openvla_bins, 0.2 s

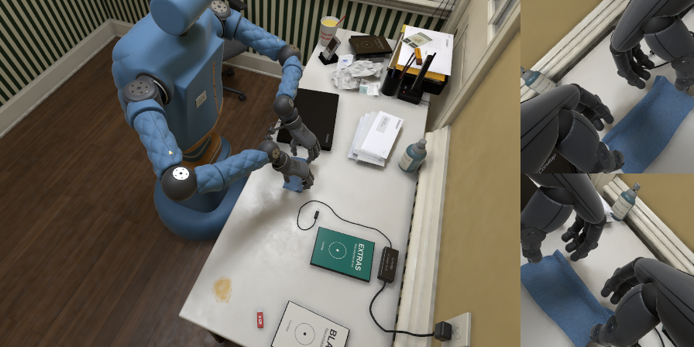R 131 23 1168, 1 55 83, 100 -2 1, 41, tips 17 18 124, 26 76 124, 6 76 125, -15 76 121. L 160 -67 1228, 0 58 81, -86 -42 29, 41, tips 17 -18 124, 26 -76 125, 6 -76 125, -15 -76 121. Camera 1025, 0 -57 -82

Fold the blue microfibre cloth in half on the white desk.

127 127 129 130 128 129 190 128 119 128 129 137 128 128 137 128 127 136 128 127 128 128 126 128 128 187 128 137 128 129 119 128 128 119 128 127 120 128
